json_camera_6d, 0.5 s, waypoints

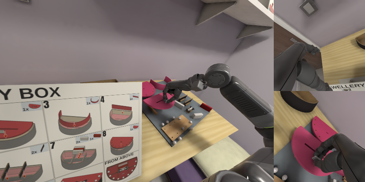R 159 46 475, -20 78 59, -65 -55 52, 1, tips 16 38 124, 24 54 126, 6 53 126, -10 41 59, -22 40 54. L -275 -140 68, -19 79 59, 59 57 -57, 96, tips 15 12 123, 23 -106 124, 6 -106 125, -10 -40 67, -21 -39 60. Base. Head -38 22. Camera 389, 19 -79 -59
{"right": {"position": [0.159, 0.046, 0.475], "rotation": [-0.731, 0.285, -0.620, -0.653, -0.553, 0.517], "gripper": 0.001, "thumb": [0.016, 0.038, 0.124], "index": [0.024, 0.054, 0.126], "middle": [0.006, 0.053, 0.126], "ring": [-0.010, 0.041, 0.059], "little": [-0.022, 0.040, 0.054]}, "left": {"position": [-0.275, -0.140, 0.068], "rotation": [0.784, -0.235, 0.575, 0.590, 0.571, -0.571], "gripper": 0.096, "thumb": [0.015, 0.012, 0.123], "index": [0.023, -0.106, 0.124], "middle": [0.006, -0.106, 0.125], "ring": [-0.010, -0.040, 0.067], "little": [-0.021, -0.039, 0.060]}, "base": [0.000, 0.000, 0.000], "head": [-0.670, 0.387]}

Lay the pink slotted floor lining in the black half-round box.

{"right": {"position": [-0.017, -0.019, 0.464], "rotation": [-0.804, 0.209, -0.556, -0.546, -0.629, 0.553], "gripper": 0.000, "thumb": [0.016, 0.044, 0.123], "index": [0.023, 0.051, 0.125], "middle": [0.006, 0.050, 0.124], "ring": [-0.010, 0.040, 0.060], "little": [-0.021, 0.040, 0.054]}, "left": {"position": [-0.276, -0.140, 0.069], "rotation": [0.784, -0.236, 0.574, 0.590, 0.571, -0.570], "gripper": 0.096, "thumb": [0.015, 0.012, 0.123], "index": [0.023, -0.106, 0.124], "middle": [0.005, -0.106, 0.125], "ring": [-0.010, -0.040, 0.066], "little": [-0.021, -0.039, 0.060]}, "base": [0.000, 0.000, 0.000], "head": [-0.670, 0.387]}
